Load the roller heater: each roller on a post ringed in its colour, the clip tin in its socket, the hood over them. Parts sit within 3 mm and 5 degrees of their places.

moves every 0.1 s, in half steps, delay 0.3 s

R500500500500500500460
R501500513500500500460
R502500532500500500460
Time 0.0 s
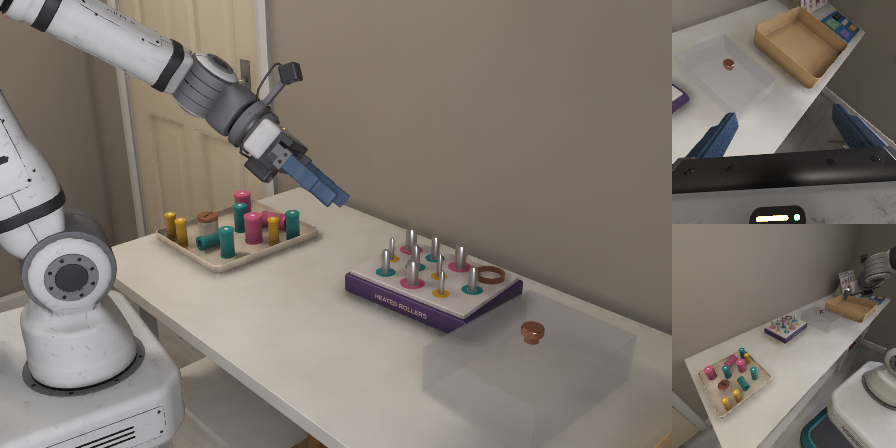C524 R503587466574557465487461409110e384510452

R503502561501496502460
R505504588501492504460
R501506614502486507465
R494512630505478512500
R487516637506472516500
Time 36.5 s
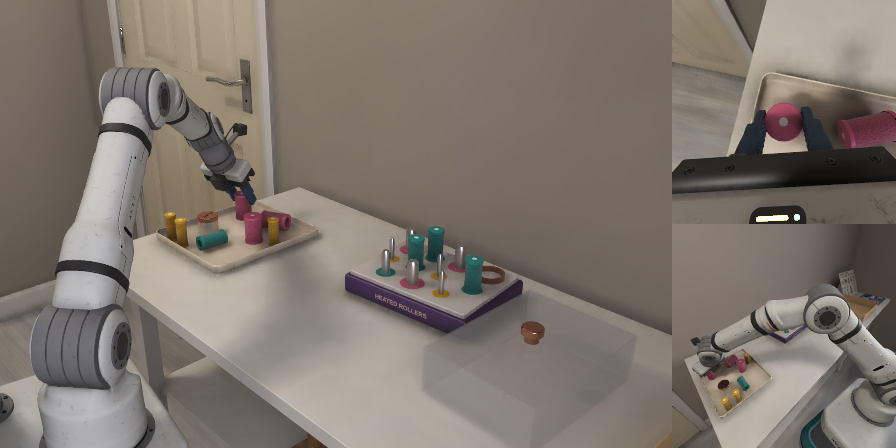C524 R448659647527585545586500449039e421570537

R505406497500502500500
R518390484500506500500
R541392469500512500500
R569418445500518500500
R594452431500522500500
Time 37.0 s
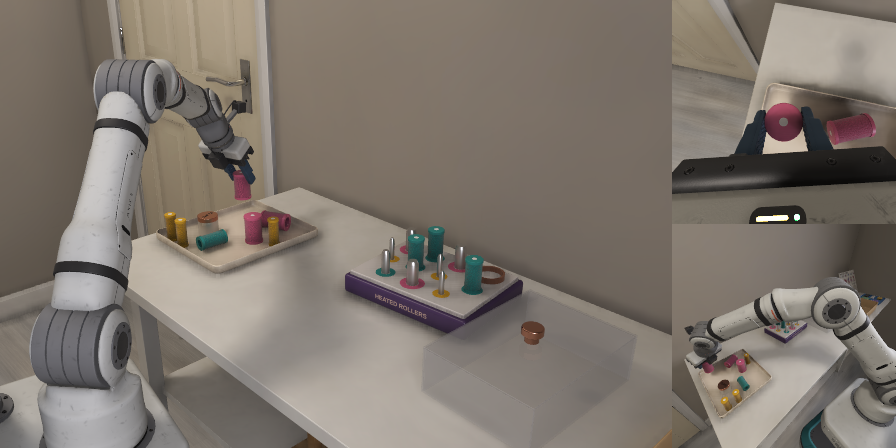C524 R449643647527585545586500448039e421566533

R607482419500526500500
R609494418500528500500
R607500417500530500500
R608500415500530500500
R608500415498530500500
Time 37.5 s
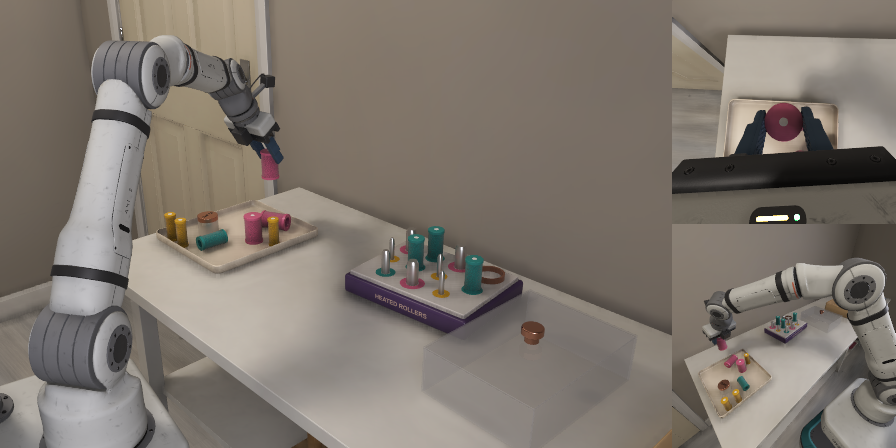C524 R467628633534585540576500436039e426557521

R608500415498530500500
R608500415498530500500
R608500415500530500500
R608498415500530498500
R608500415500530498500
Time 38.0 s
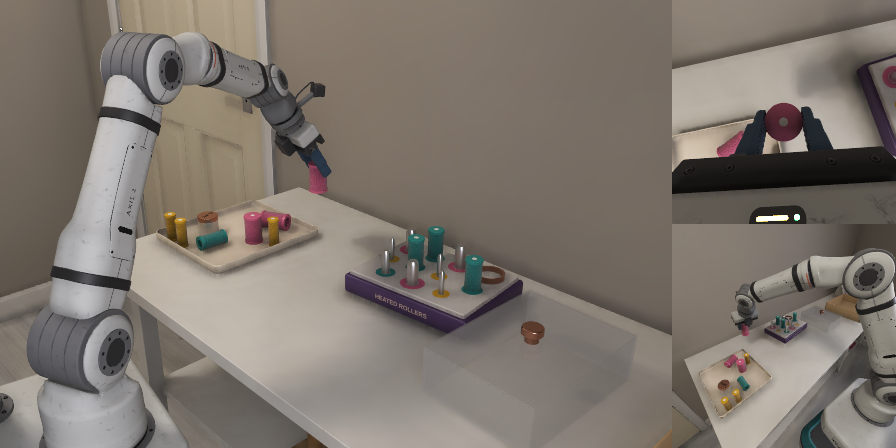C524 R494628611543585530557500418039e433552512

R606500415498530500500
R606500415498530500500
R608500415500530500500
R606500415500528500500
R606498415500526500500
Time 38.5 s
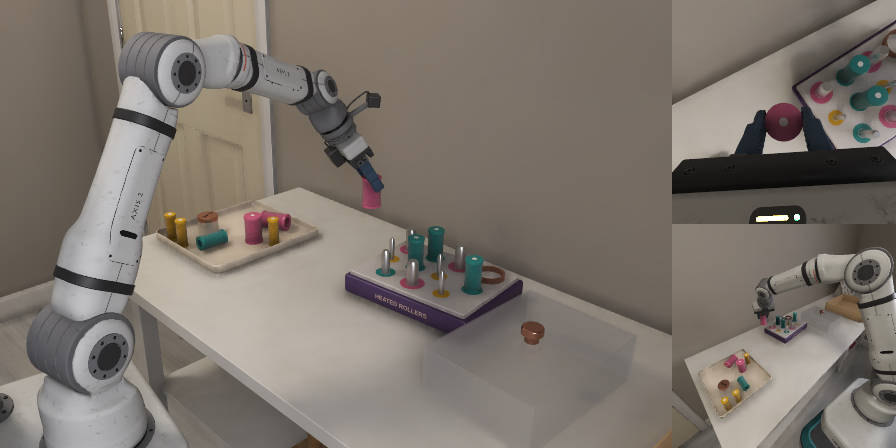C524 R525628587550585516531500405039e441552506

R603500418499522498500
R597506423499514498500
R585514432500508500500
R561520453500504500500
R535524474
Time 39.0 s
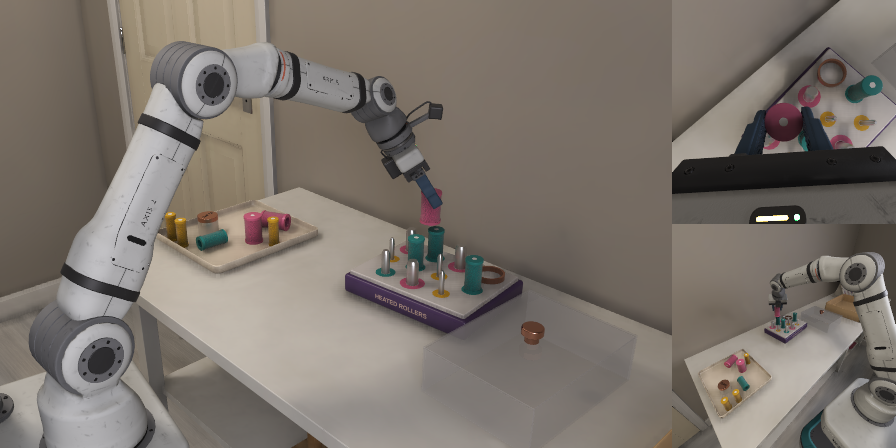C524 R552629565552585505509500400039e453555502

R513518491
hold
hold
R500498500
R500500500
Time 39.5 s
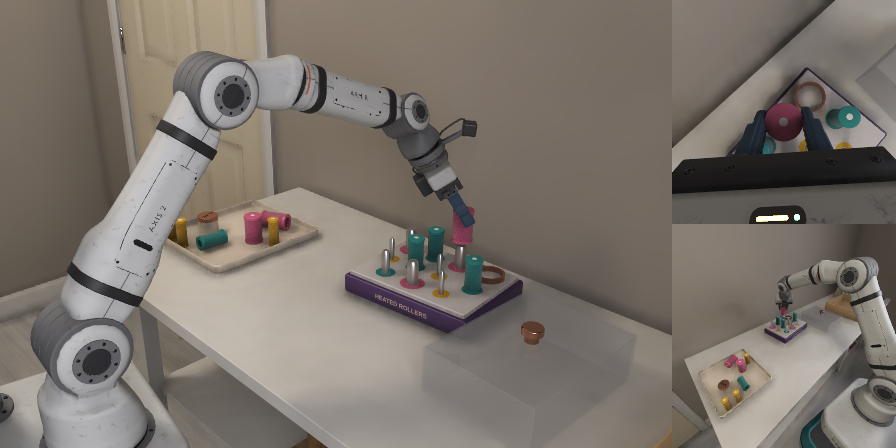C524 R563633556552585503506500400039e460558501

R500506500
R500514500
R500520500
R498522500
R498528500
R500534500
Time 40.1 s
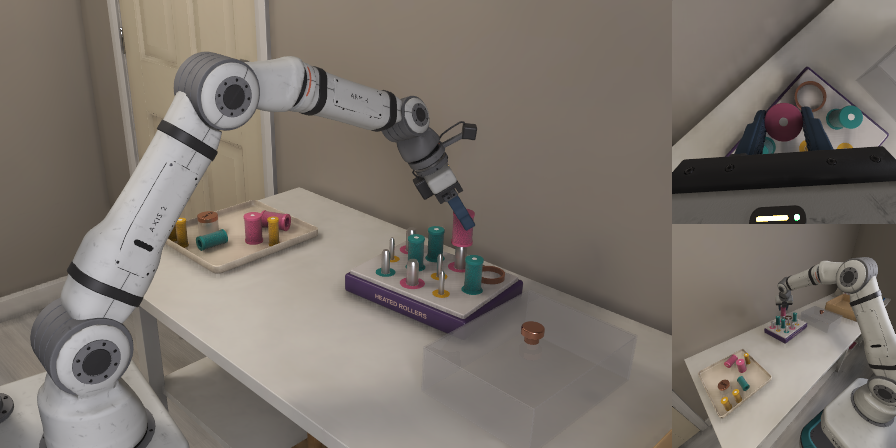C524 R563635556552585503507500400039e460558501

R500538500
R500538500
R498532500
R500526500
R500514500
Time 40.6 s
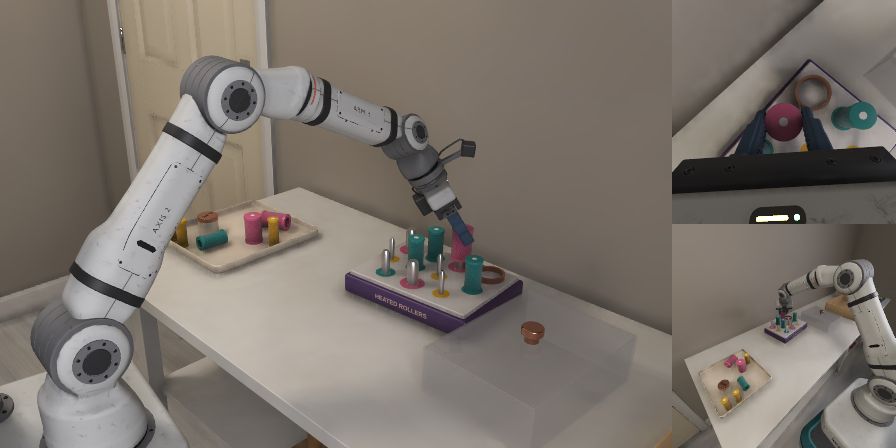C524 R563644556552585503507500400039e462560502

hold
hold
R500500500500500500500
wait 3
R500500500500500500510
R500500500500500500508
hold
hold
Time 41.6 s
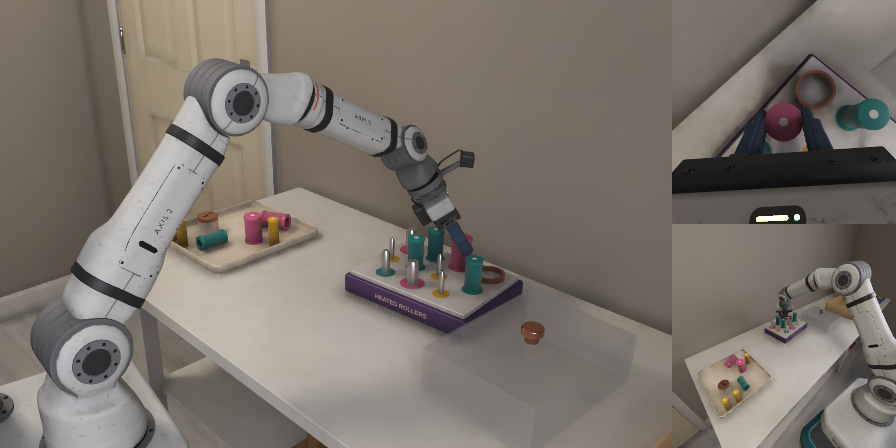C524 R563648556553585503507500400039e463561503

hold
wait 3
R500486500
R498468500
R491444502
R479432509500500500506
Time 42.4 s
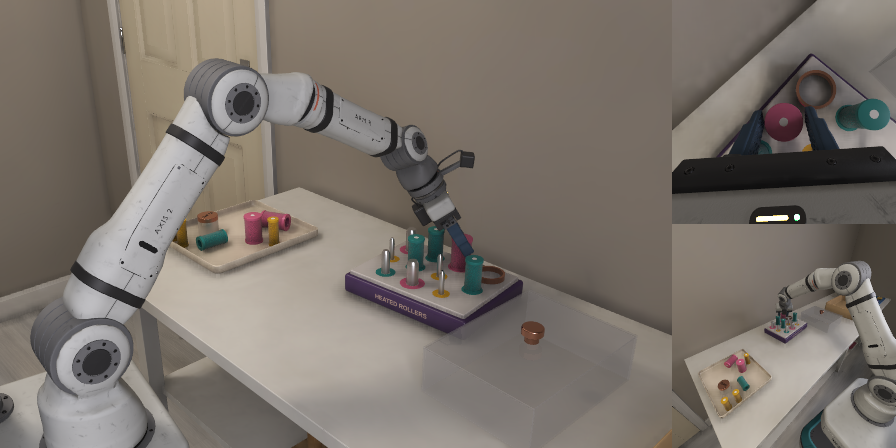C524 R563648556552585503507500400047e463561503

R446438528500498500500
R408458545500496502500
R385480556500492502500
R380494561500488502500
R377500562500486502500
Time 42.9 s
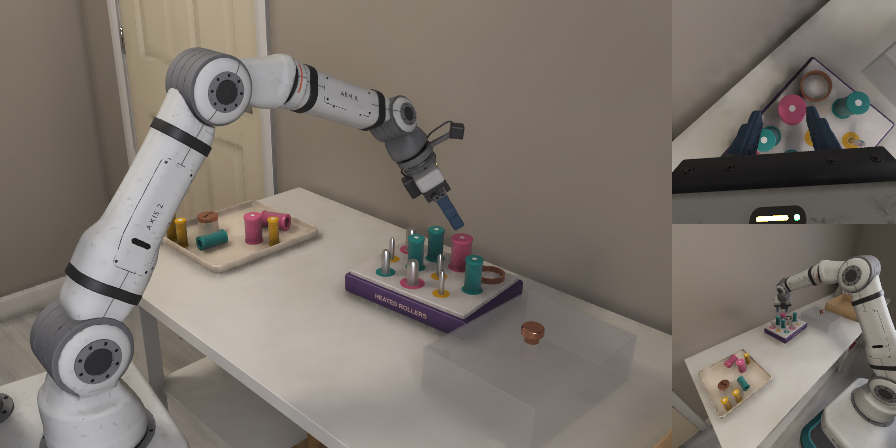C524 R555634560553585504507500400053e458557501

R375500562500486502500
R376500560500486502500
R377500562501484502500
R377500562501484502500
R375500562500484502500
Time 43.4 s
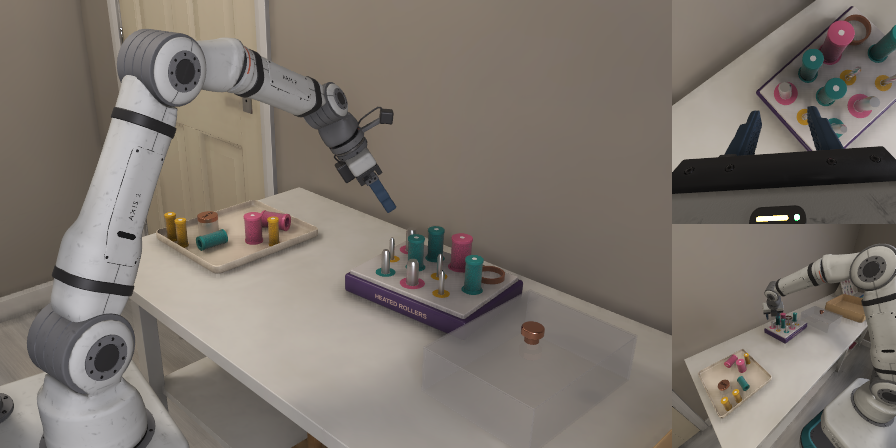C524 R524632576551586509518499402053e442550502

R375500562499484504500
R375502562499486504500
R378500560500486502500
R377500562500484502500
R375502562501486502500
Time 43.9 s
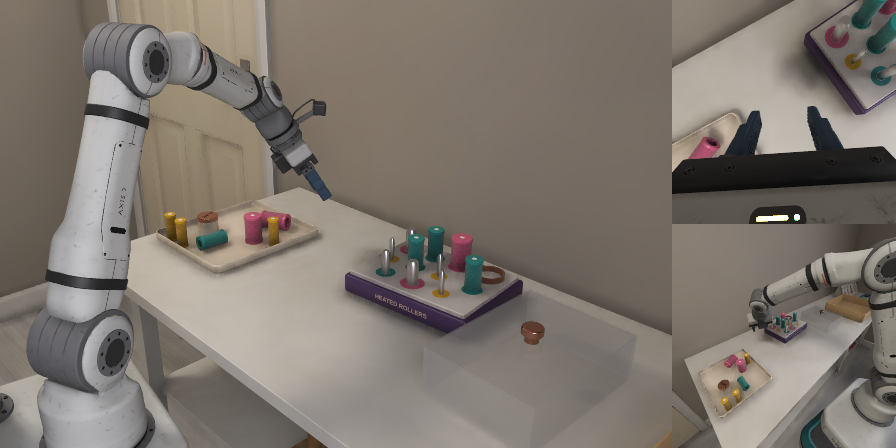C524 R496632590548586515530500405053e430548503

R380508559501488502500
R404534548500490502500
R432562535
R467568518500498502500
R488554507
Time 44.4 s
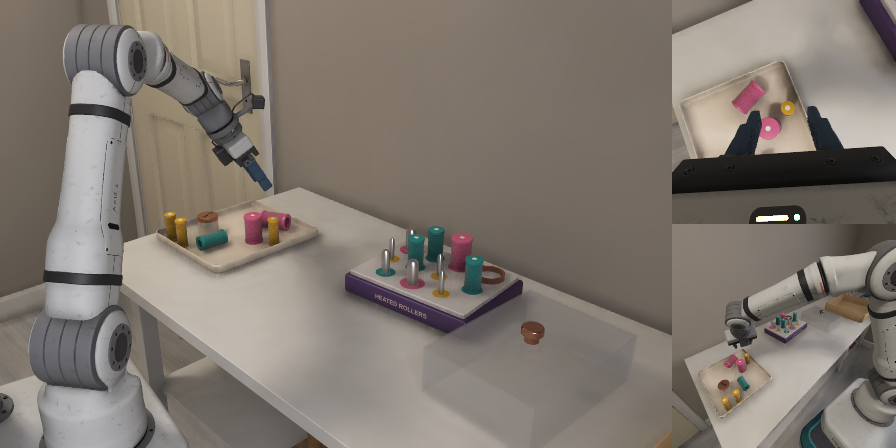C524 R461634608545587521543500410053e421549509

R500530498
R500510498
hold
R500498500
R502502500500498500495
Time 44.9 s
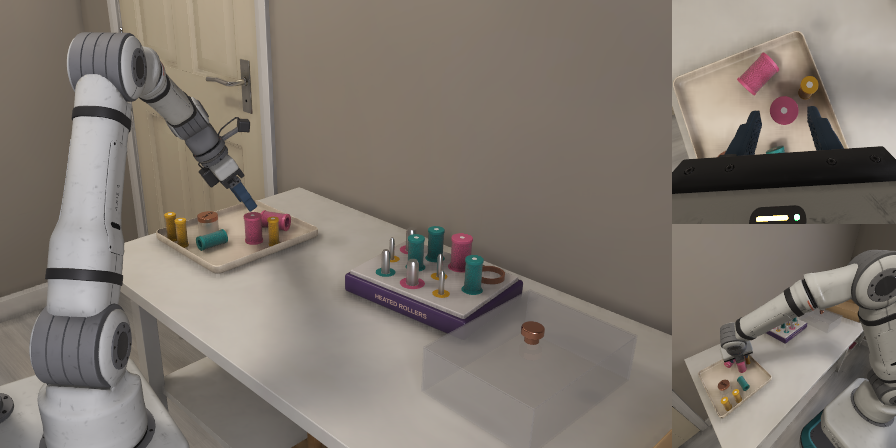C524 R455647611544587521544500410053e419553516

R503516503
R509532504500500500500
R513546507
R513552507
R511544507
R507530504
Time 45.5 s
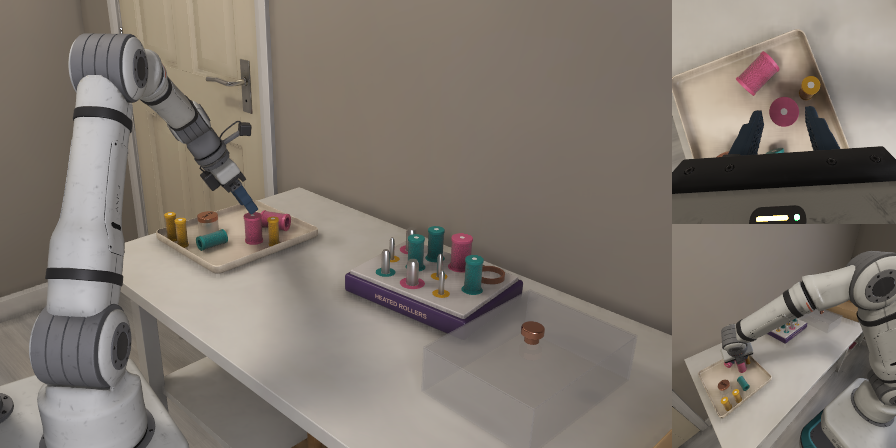C524 R455648611544587522545500411048e419554518

R504512501
hold
hold
R500500500500500500485
hold
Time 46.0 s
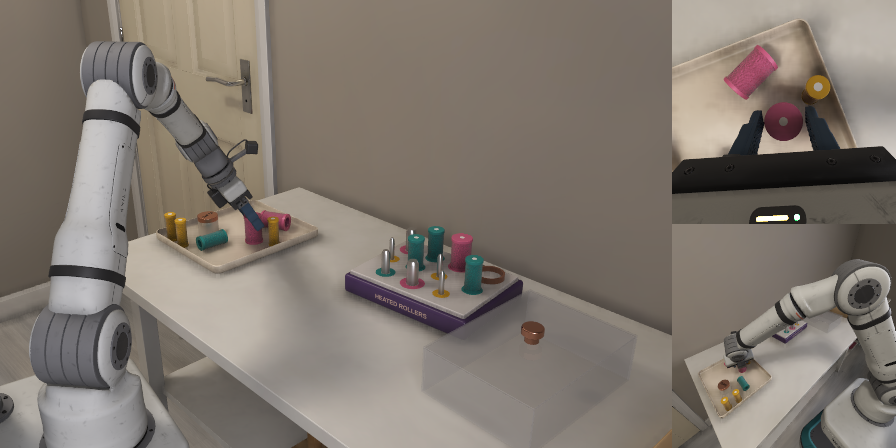C524 R458659613544587522544500410048e421557523

hold
hold
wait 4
R500480500
R500456500
R500426498
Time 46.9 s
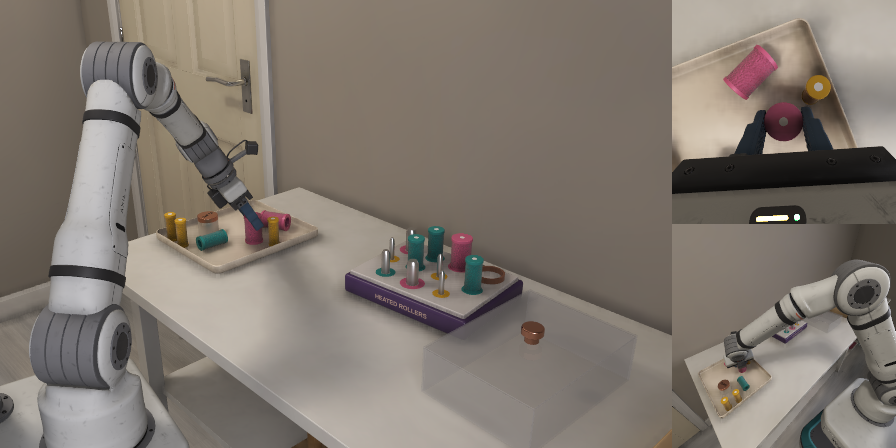C524 R458659613544587522544500410039e421557523

R505406497
R519394490
R537400482500502500500
R565424471500504500500
R590450463
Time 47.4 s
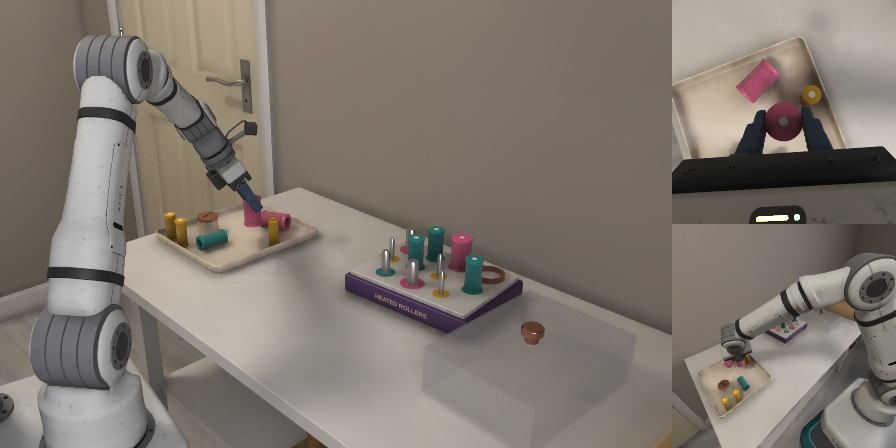C524 R458646613544587522544500410039e420553517

R604476456500504500500
R606492454
R606500454500504500500
R606500454500504498500
R606500454500504498500
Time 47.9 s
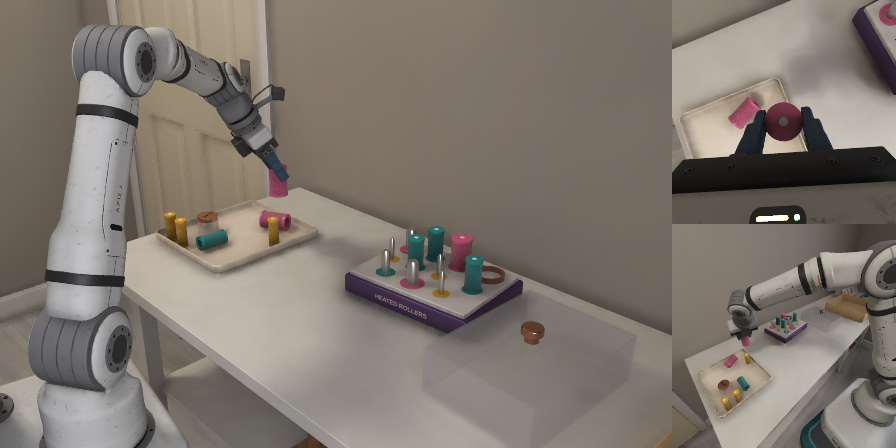C524 R476628605544587521542500409039e425549508

R606500454499504498500
R608500455500504500500
R609500453500504500500
R607498452500504500500
R604498454
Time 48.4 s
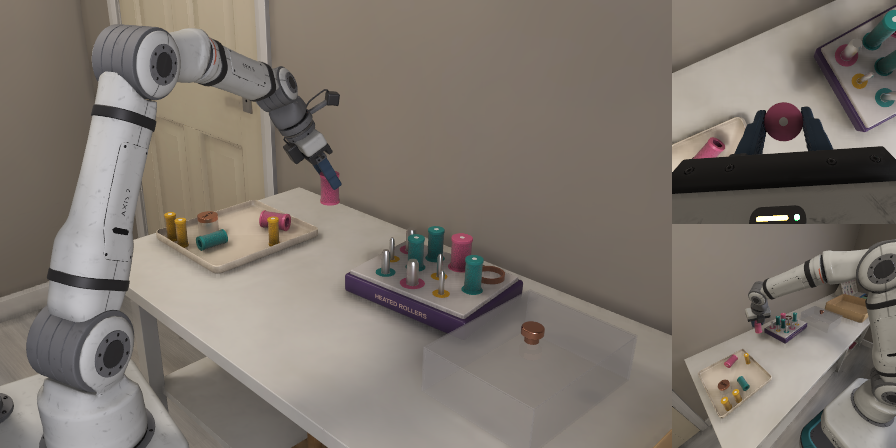C524 R503629593545587519539500408039e434549504

R602506455500502498500
R595512460500502498500
R569522470
R542526482
R518518492
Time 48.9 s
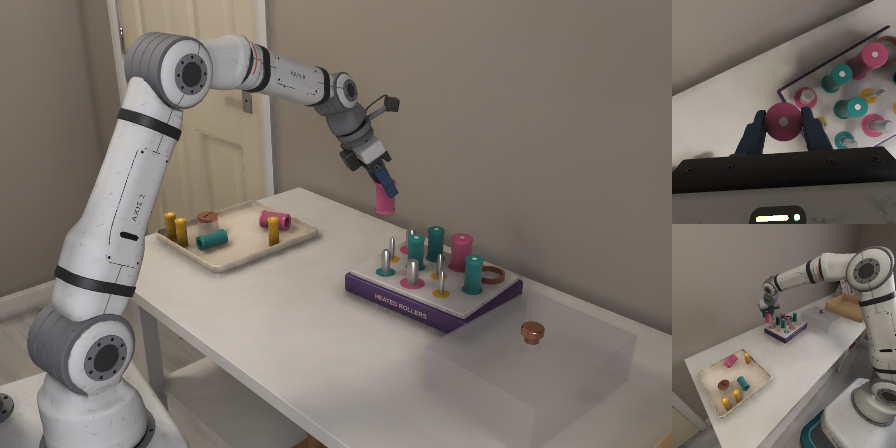C524 R531629581545587518537501407039e445552503

hold
hold
R498498500
hold
hold
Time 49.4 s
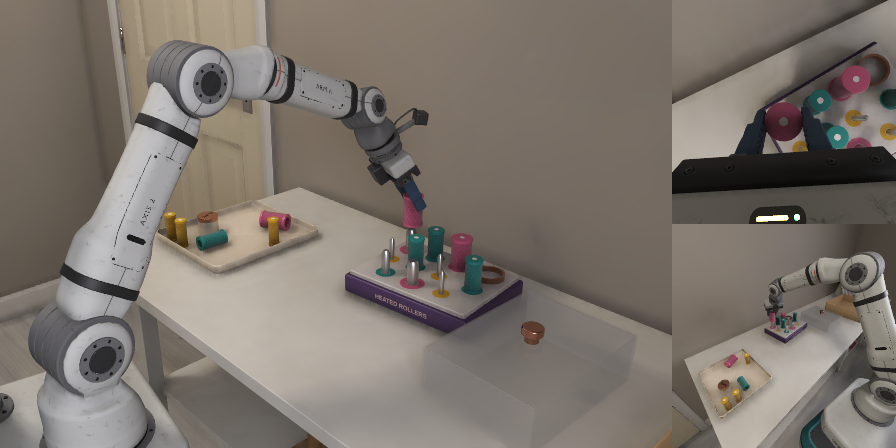C524 R541634576546587518536500407039e451554503

R498506500
R498514500
R500520502
R500522502
R500528500
R500534500
R500538500
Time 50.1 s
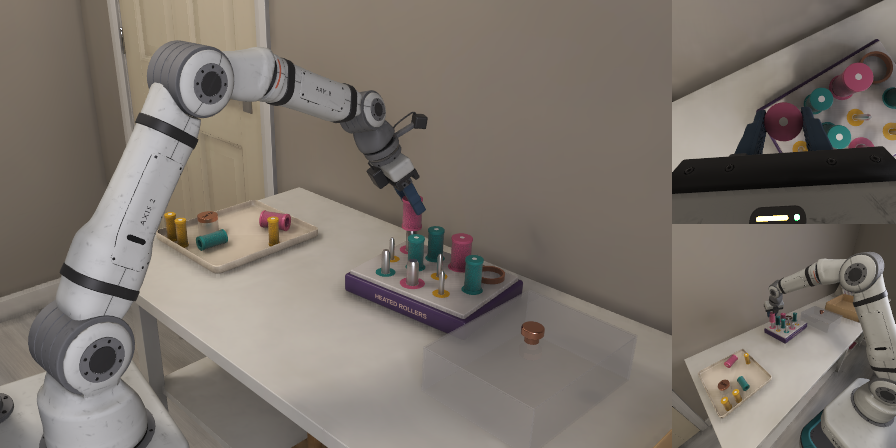C524 R541636576546587518536500407039e451555504

R500538500
R498532500
R500526500
R500514500
hold
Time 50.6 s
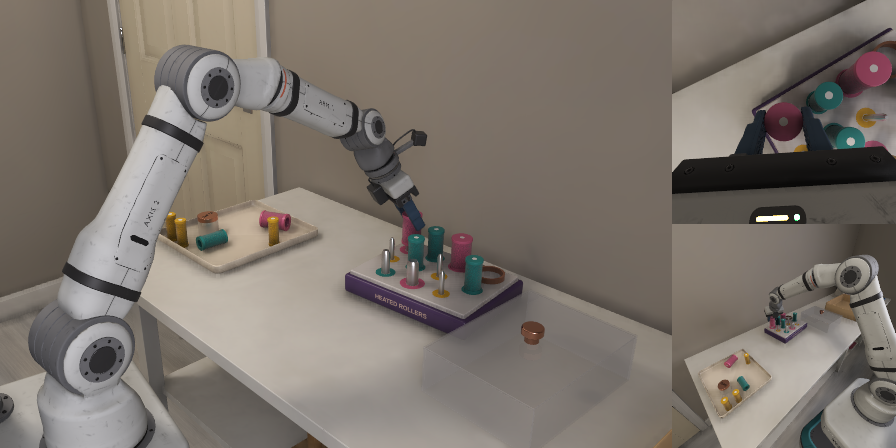C524 R541645576546587518536500407039e453557506

hold
R499502498500500500510
R499502498500500500508
hold
hold
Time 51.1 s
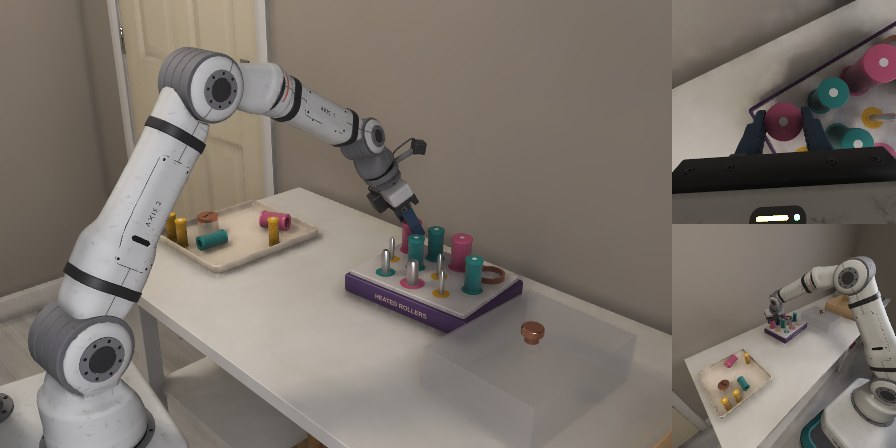C524 R541648576546587518536500407039e454557507

hold
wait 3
R500484500
R500466502
R493442502
R482430506500500500491
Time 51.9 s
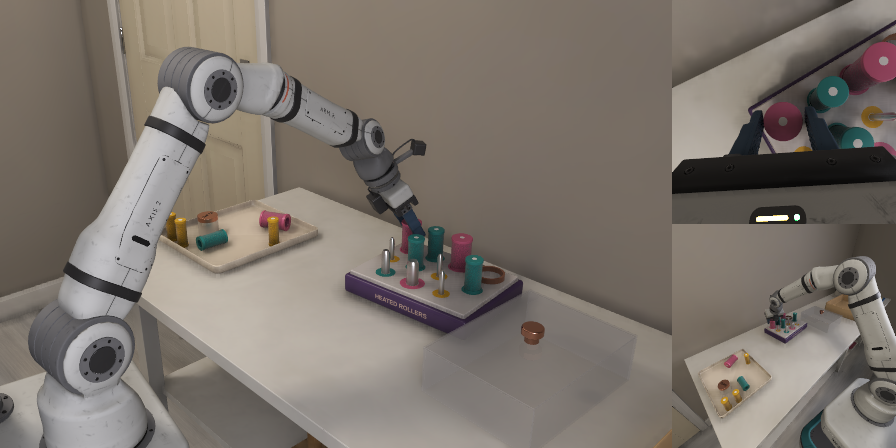C524 R541648576546587518536500407047e454557506

R450438518500496500500
R418458531500490502500
R398478538498484501500
R393492541500480500500
R390500543500478500500
